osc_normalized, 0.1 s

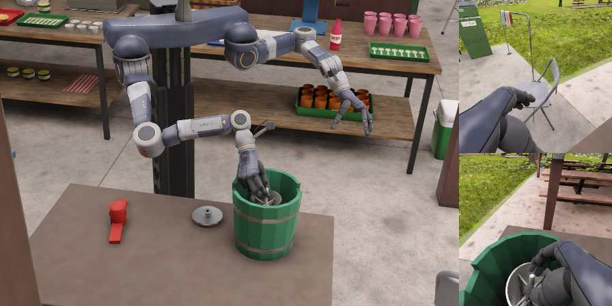R 610 56 206, 37 40 -84, 73 -68 0, 20, tips 15 29 124, 24 64 126, 7 64 126, -10 41 65, -22 39 60. L 509 433 302, 40 -38 -84, -72 -69 -3, 96, tips 15 12 123, 21 -106 124, 4 -106 125, -13 -107 122, -28 -104 102. Base. Camera 1901 -690 1236, -77 37 -51, 42 91 3

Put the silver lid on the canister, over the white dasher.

[0.002, -0.001, 0.035, 0.000, 0.000, 0.000, 0.40, 0.000, -0.022, 0.000, 0.000, 0.022, 0.000, -0.003, 0.022, 0.000, 0.000, 0.000, 0.000, 0.000, 0.000, 0.000, 0.000, 0.000, 0.000, 0.000, 0.000, 0.000, -1.00, 0.000, 0.000, 0.000, 0.000, 0.000, 0.000, 0.000, 0.000, 0.000, 0.000, 0.000, 0.000, 0.000, 0.000, 0.000, 0.000, 0.000, 0.000]
